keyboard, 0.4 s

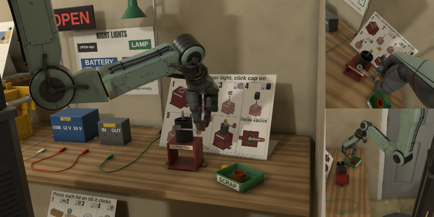R 90 318 1013, 0 100 -1, 40 0 92, 12, tips 20 40 148, 32 68 149, 8 73 150, -13 51 68. Camera 494, -2 25 97, 100 8 0

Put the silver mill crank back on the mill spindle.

> d19 r55 w50 q3 x12 thumb -2 -8 6 index 0 4 2 middle 0 3 2 ring 0 0 -1
